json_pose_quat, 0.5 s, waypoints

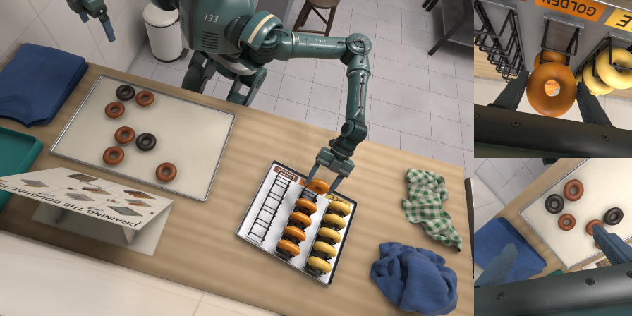R 377 -176 1107, 0 0 -100, 0 100 0, 110. L 250 651 893, 67 12 -73, -19 98 -1, 68. Base. Camera 701 555 1738, -37 -19 -91, -62 78 9
{"right": {"position": [0.377, -0.176, 1.107], "rotation": [0.000, 0.001, -1.000, 0.000], "gripper": 0.110}, "left": {"position": [0.250, 0.651, 0.893], "rotation": [0.366, -0.089, 0.926, 0.029], "gripper": 0.068}, "base": [0.000, 0.000, 0.000]}

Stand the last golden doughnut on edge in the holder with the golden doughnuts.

{"left": {"position": [0.258, 0.652, 0.863], "rotation": [0.367, -0.088, 0.926, 0.032]}}
